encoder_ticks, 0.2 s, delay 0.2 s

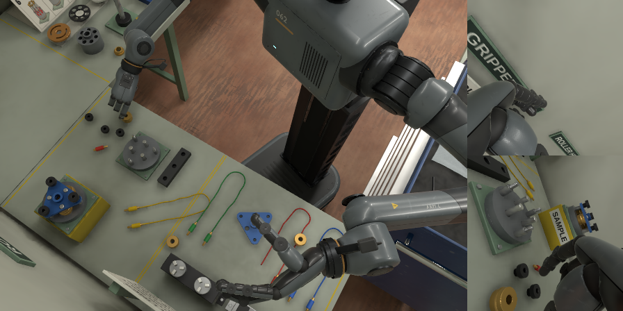R joints -18 59 -6 96 -98 23 114, 490 -385 942, 39 -25 -89, 73 68 13, 33, tips 17 13 124, 27 81 125, 6 44 75, -13 40 66. L joints -29 77 30 136 75 -9 114, 530 282 1392, 42 -90 14, -90 -38 20, 96, tips 17 13 122, 29 -106 123, 6 -107 125, -18 -107 121. Torso joints 816. Camera 597 357 2023, -24 -32 -92, -78 62 -1
1845,2723,1977,3141,935,2305,3345,33,17,13,124,27,81,125,6,44,75,-13,40,66,1722,2921,2388,3590,2902,1943,3341,96,17,13,122,29,-106,123,6,-107,125,-18,-107,121,816

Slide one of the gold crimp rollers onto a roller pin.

1851,2688,1960,3103,968,2282,3271,29,17,16,124,26,76,125,6,44,73,-13,40,66,1724,2919,2386,3591,2899,1941,3343,96,17,13,122,29,-106,124,6,-107,125,-18,-107,121,816
